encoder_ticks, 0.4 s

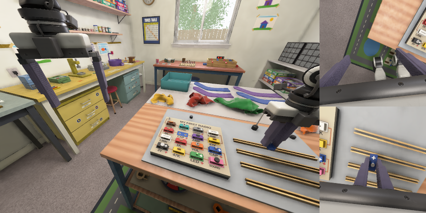R joints 85 94 -67 110 -84 106 42, 328 -488 97, 0 0 -100, -42 -91 0, 19. L joints 139 19 -121 70 -44 97 -139, 487 147 277, 0 0 -100, 0 -100 0, 128. Torso joints 199. Base. Camera 157 -20 430, 83 -19 -53, -22 -97 0
3010,3119,1281,3302,1095,3255,2522,19,3632,2269,669,2844,1546,3156,461,128,199,0,0,2048

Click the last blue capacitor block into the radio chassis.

3052,2915,1245,3301,1092,3265,3115,0,3633,2269,669,2844,1547,3156,461,128,199,0,0,2048
